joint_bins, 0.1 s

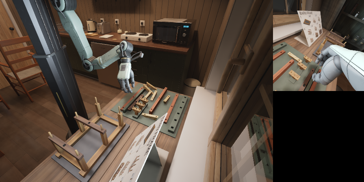R joints 19 8 115 -34 -109 83, 484 -252 123, 24 1 -97, -38 -92 -10, 39, tips 19 27 149, 30 85 150, 8 85 150, -14 48 80. Torso joints 715. Base. Camera 533 -960 594, -1 82 -57, 100 1 -2

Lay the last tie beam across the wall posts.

120 127 121 130 133 138 86 128 128 128 128 128 128 128 128 128 128 128 128 128 128 128 128
